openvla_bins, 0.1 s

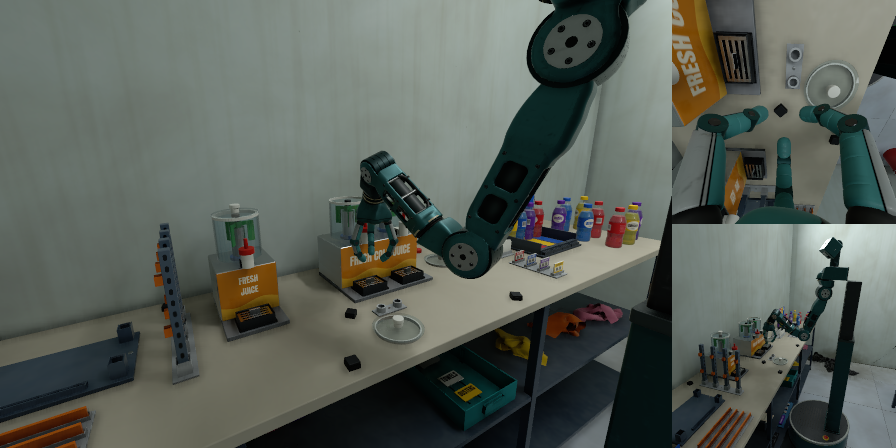R 98 81 828, 1 97 25, -1 25 -97, 43, tips 0 -30 153, 26 15 152, -26 15 152. Base. Camera 452, -4 -97 -24

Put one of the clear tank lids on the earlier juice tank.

135 142 119 128 123 126 75 128 128 128 128 128 128 128 128 128 128 128 128
